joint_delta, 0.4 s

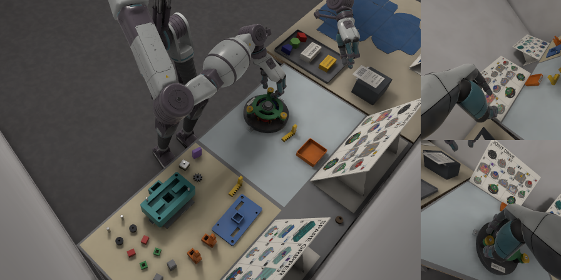R joints 74 18 -95 120 24 -98 98, 481 141 927, 2 0 -100, 100 4 2, 33, tips 22 31 153, 34 85 154, 9 84 154. L joints 77 85 -90 113 -69 -2 143, 642 388 1048, 51 -22 -83, -69 47 -55, 18, tips 22 -31 153, 23 -85 155, 9 -54 92. Torso joints 552. Base. Camera 1150 -829 2249, -40 38 -83, 66 75 3

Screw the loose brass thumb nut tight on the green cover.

R517518502517513538455501t500500500i500500501m500501500 L508500492501507499493501t500500500i500499500m500500500
